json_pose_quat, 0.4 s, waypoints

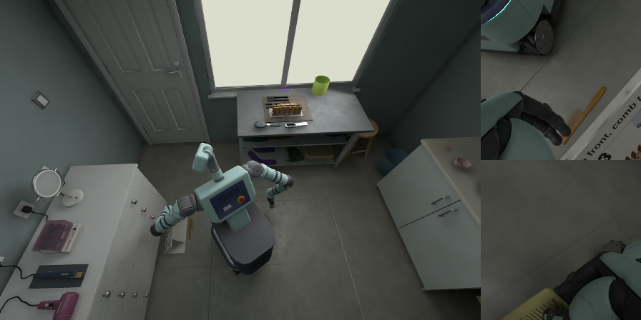R 71 -389 225, 33 -11 -94, -89 30 -34, 0, tips 12 33 104, 17 44 105, 4 46 105. L 405 413 277, 25 44 -87, 47 73 50, 30, tips 13 -18 104, 18 -60 105, 3 -61 105. Base. Camera -406 181 1996, 49 -28 -82, -54 -84 -4
{"right": {"position": [0.071, -0.389, 0.225], "rotation": [0.102, -0.573, 0.800, -0.142], "gripper": 0.000, "thumb": [0.012, 0.033, 0.104], "index": [0.017, 0.044, 0.105], "middle": [0.004, 0.046, 0.105]}, "left": {"position": [0.405, 0.413, 0.277], "rotation": [0.060, 0.269, 0.928, 0.252], "gripper": 0.030, "thumb": [0.013, -0.018, 0.104], "index": [0.018, -0.060, 0.105], "middle": [0.003, -0.061, 0.105]}, "base": [0.000, 0.000, 0.000]}

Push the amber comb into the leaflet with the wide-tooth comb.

{"right": {"thumb": [0.014, 0.043, 0.101], "index": [0.017, 0.037, 0.103], "middle": [0.004, 0.043, 0.104]}, "left": {"position": [0.362, 0.343, 0.349], "rotation": [0.059, 0.270, 0.928, 0.251], "gripper": 0.031, "thumb": [0.013, -0.017, 0.104]}}
